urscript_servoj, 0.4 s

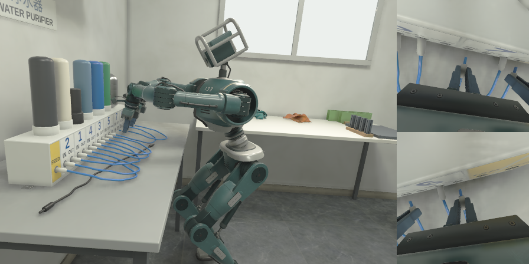R joints 97 60 -94 123 -101 84 -95, 434 -238 51, 27 -3 -96, -36 -93 -7, 12. L joints 94 1 -92 80 -95 77 -121, 479 -114 50, 20 -17 -96, -37 -93 9, 12. Torso joints 256. Base. Camera 579 1187 363, -34 -91 -23, -94 33 7
servoj([1.6926, 1.0484, -1.6406, 2.1390, -1.7570, 1.4716, -1.6650]) # right
rq_move(227) # right
servoj([1.6424, 0.0111, -1.5990, 1.3898, -1.6656, 1.3454, -2.1086]) # left
rq_move(227) # left
set_torso([0.256])
set_base([0.000, 0.000, 0.0000])

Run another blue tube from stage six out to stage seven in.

servoj([1.6894, 1.0442, -1.6391, 2.1148, -1.7560, 1.4655, -1.6921]) # right
rq_move(255) # right
servoj([1.6431, -0.0098, -1.6009, 1.3472, -1.6628, 1.3495, -2.1305]) # left
rq_move(255) # left
